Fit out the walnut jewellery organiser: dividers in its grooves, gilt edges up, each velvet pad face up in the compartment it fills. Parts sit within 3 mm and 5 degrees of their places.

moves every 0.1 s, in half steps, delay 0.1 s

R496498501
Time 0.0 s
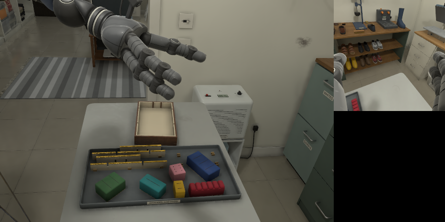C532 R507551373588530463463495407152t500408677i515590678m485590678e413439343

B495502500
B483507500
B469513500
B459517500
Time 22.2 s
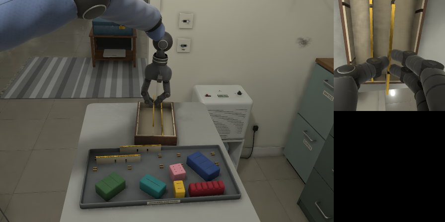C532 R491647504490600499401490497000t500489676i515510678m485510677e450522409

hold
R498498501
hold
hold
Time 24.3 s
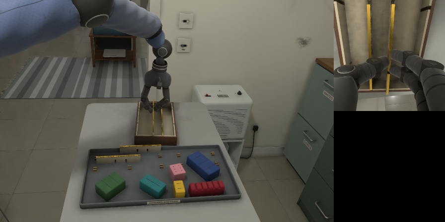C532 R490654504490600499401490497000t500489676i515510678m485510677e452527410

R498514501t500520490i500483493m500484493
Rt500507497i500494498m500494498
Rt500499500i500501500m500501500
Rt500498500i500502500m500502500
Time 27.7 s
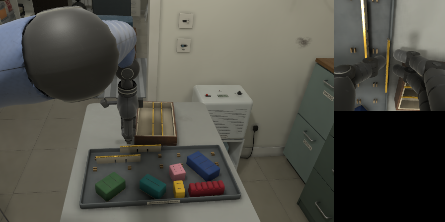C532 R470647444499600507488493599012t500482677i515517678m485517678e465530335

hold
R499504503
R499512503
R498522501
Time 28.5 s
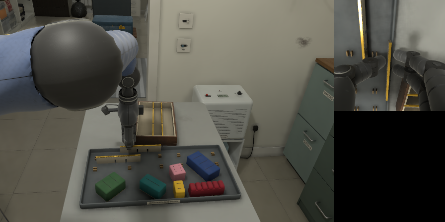C532 R470654444499600507488493599012t500482677i515517678m485517678e466534335

R496514501
hold
R498500501
Rt500504500i500495500m500496500
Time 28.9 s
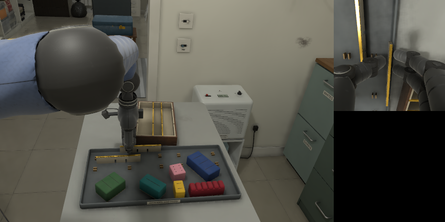C532 R470657444499600507488493599012t500482677i515517678m485517678e467536336

Rt500505500m500495500
Rt500505500i500495500m500495500
Rt500505500i500494500m500495500
Rt500501500i500494500m500495500
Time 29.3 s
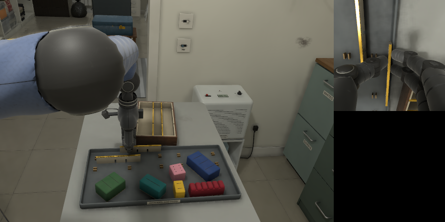C532 R470657444499600507488493599003t500487677i515512679m485512678e467536336

Rt500505498i500496498m500496498
Rt500516492i500488494m500488494
Rt500527485i500482490m500482490
Rt500529484i500479489m500479490
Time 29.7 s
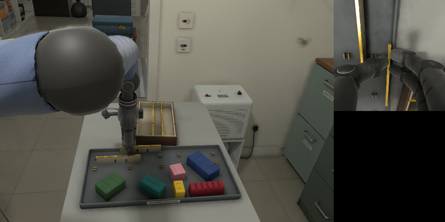C532 R470657444499600507488493599000t500488676i515510678m485510678e467536336

Rm500479490
hold
hold
R497486503
R497470503
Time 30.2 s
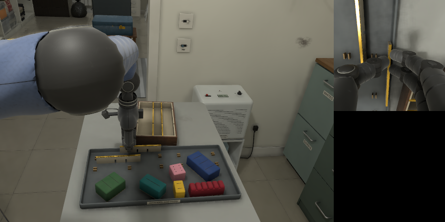C532 R470657444499600507488493599000t500489676i515510678m485510677e467536336

R496446501
R499426504e489460491
R507420523e489456512
R513428546500504500500e493464536
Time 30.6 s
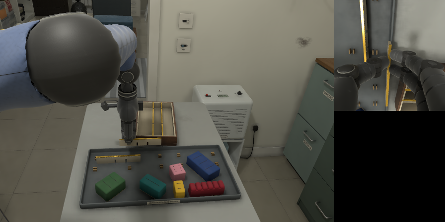C532 R470647445499600507488493599000t500489676i515510678m485510677e465530335

R523454577500508500500e500482570
R534482598500508500500e497478600
R537500606500508500500e492474612
R536504602499510498500e494492609
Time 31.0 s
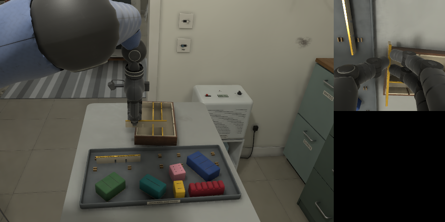C532 R476638459499600507492493599000t500489676i515510678m485510677e464523349

R527522582e501520586
R520542561501504497500e506538563
R514542535e508536537
R506530517e506526519
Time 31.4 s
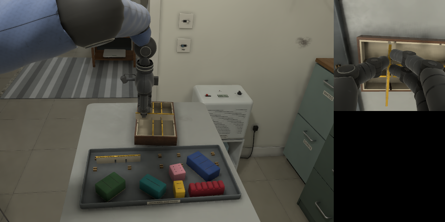C532 R482642477499600506497494600000t500489676i515510678m485510677e463525368

R498514507
hold
hold
hold
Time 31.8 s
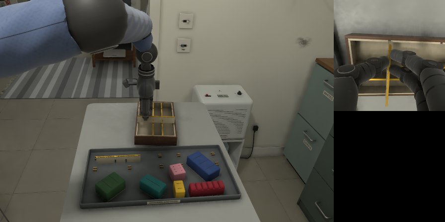C532 R483647480500600507497493600000t500489676i515510678m485510677e464527371

R498502501
R499506503
R499508503
R496510501
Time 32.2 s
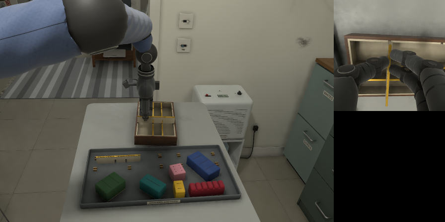C532 R483648480500600507497493600000t500489676i515510678m485510677e464528371

R496508501
R498506501
R498502501
hold
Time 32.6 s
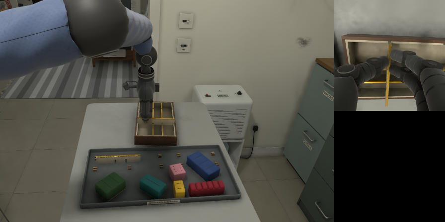C532 R483650480500600507497493600000t500489676i515510678m485510677e464530371

hold
R498504501
R498510501
R498518501
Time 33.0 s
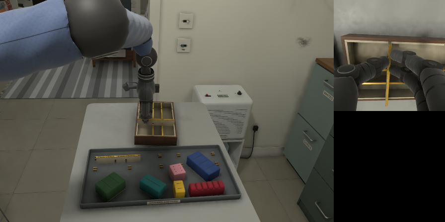C532 R483651480500600507497493600000t500489676i515510678m485510677e465530371

R498524501
R498522501
R498514501t500521489i500483492m500484492
R498506501t500507497i500494498m500494498
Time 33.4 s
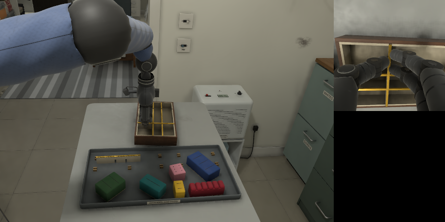C532 R483656480500600507497493600000t500489676i515510678m485510677e465533372

Rt500499500i500501500m500501500
Rt500498500i500502500m500502500
Rt500497500i500503500m500503500
Rt500496500i500504500m500504500
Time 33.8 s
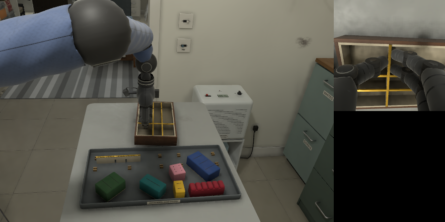C532 R483656480500600507497493600004t500486676i515512678m485513678e466534372

Rt500495500i500505500m500504500
Rt500497500
Ri500502500
hold
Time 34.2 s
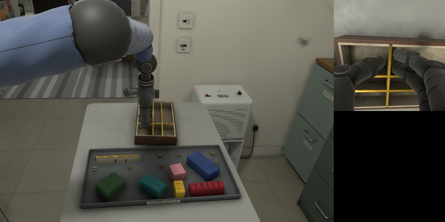C532 R483656480500600507497493600012t500482676i515517678m485516678e466534372

hold
R498484501
R496466501e496482499
R495440497e492466494
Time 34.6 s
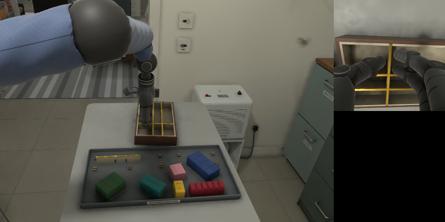C532 R483655480500600507497493600012t500482676i515517678m485517678e465533372

R489424491e489458487
R473428463500498500500e492458456
R455448433500496500500e497468425
R445474409501494502500e499480408
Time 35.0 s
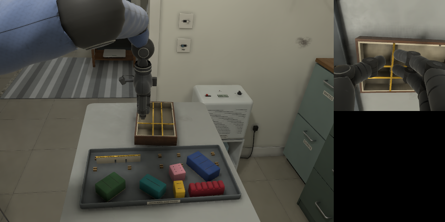C532 R480641474501600508496492600012t500482676i515517678m485517678e463524366

R438492400499492503500e500492403
R435500399499492503500e498500404
R435500399498494501500e494498405
R435500399498494501500
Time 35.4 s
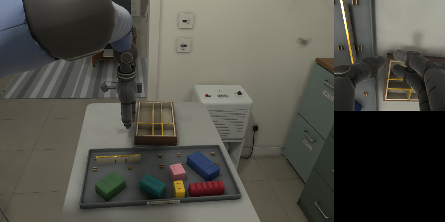C532 R467639453500600508491492599012t500482676i515517678m485517678e463520345

R437504403499492503500
R445522415
R457538432497496503500e498524444
R472542459e503524470
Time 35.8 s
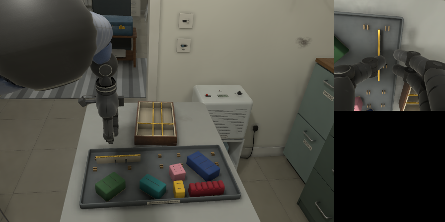C532 R454643432500600508487492599012t500482676i515517678m485517678e461523323

R486532482e504520486
R492516494
R496502499
hold
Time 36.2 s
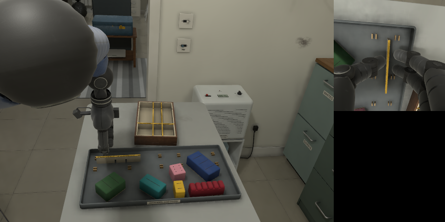C532 R452648429499600507486493599012t500482676i515517678m485517678e461525322

hold
R498504501
R498512501
R499522503
R497530503
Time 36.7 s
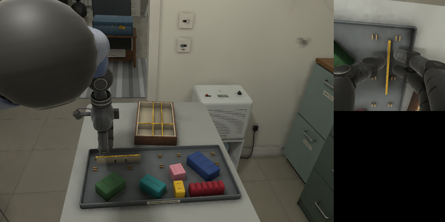C532 R453649429499600507486493599012t500482676i515517678m485517678e462526322

R496532501
R498528501
R498522501
R496516501t500503500i500496500m500496500
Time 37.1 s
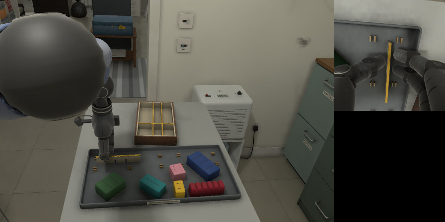C532 R452656429499600507486493599012t500482676i515517678m485517678e464531323

R498508501t500504500i500495500
R498502501i500495500m500495500
R498500501t500504500i500495500m500495500
Rt500504500i500495500m500495500
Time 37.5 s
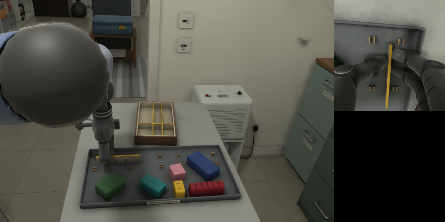C532 R452659429499600507486493599004t500485676i515512678m485512678e464532323

Rt500499500i500498500m500499500
Rt500509495i500492496m500493496
Rt500520489i500484492m500485492
Rt500528485i500479489m500479489
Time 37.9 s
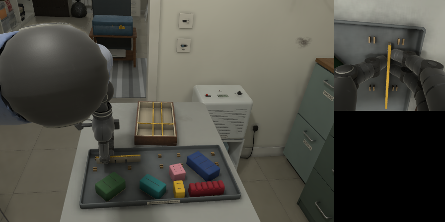C532 R452659429499600507486493599000t500487676i515509678m485510677e464533323

Rt500526486m500480490
hold
R499494503
R499482503e496488495
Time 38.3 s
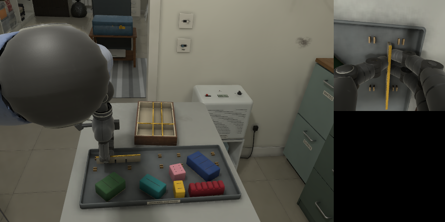C532 R452659429499600507486493599000t500488675i515509677m485510677e464532323

R496466501e493478492
R496438501e487464487
R498420507e484456489
R509420535e489456516
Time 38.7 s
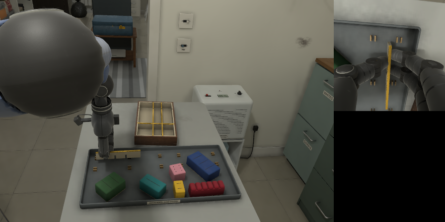C532 R453649429499600507486493599000t500488675i515509677m485510677e461524322

R522434567500502500500e498466551
R534460596500504500500e508482582
R539486612498506501500e515500603
R540498617500506500500e513508609
